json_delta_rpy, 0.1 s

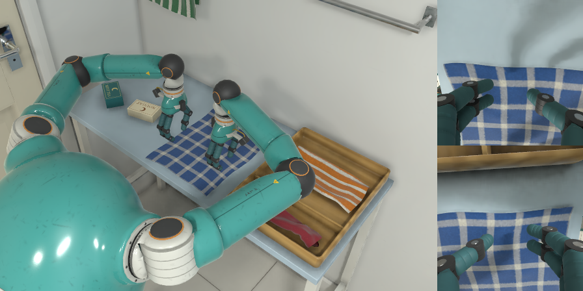R 509 -22 52, -2 1 -100, -100 0 2, 44, tips 0 -31 145, 12 30 147, -12 30 147. L 505 170 51, -1 -2 -100, 100 -1 -1, 43, tips 0 31 145, 12 -30 146, -12 -29 146. Base. Camera -205 -614 966, 56 48 -68, 66 -75 1

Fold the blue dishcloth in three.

{"right": {"position": {"x": 1.2, "y": 0.3, "z": -6.2}, "rotation": {"roll": -0.1, "pitch": -0.1, "yaw": 0.0}}, "left": {"position": {"x": 1.4, "y": 0.3, "z": -5.7}, "rotation": {"roll": 0.1, "pitch": 0.0, "yaw": 0.0}, "grip": 0.35}}
